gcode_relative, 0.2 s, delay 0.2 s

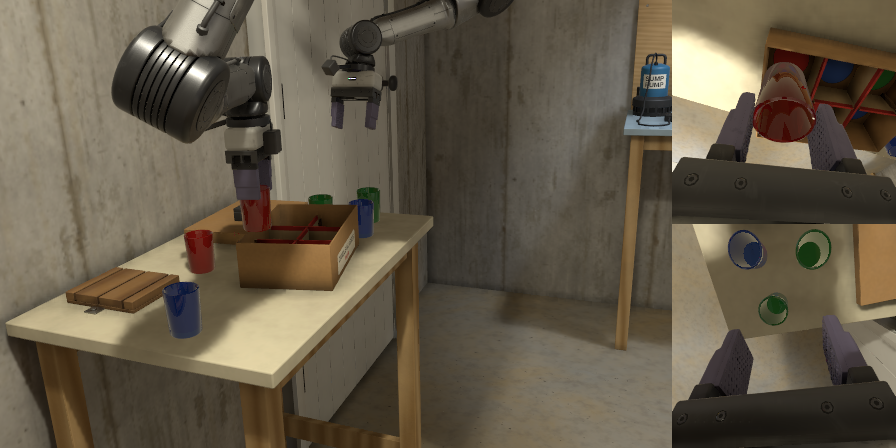R 269 -275 214, 0 31 -95, 100 2 0, 65. L 275 112 168, 0 0 -100, 24 -97 0, 50. Base. Camera -323 1009 426, 43 -85 -29, -90 -44 -5

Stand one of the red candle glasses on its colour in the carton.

T2 G91 G1 X-0.6 Y-1.4 Z-0.6 A0.2 B0.1 C-0.2 S46.3
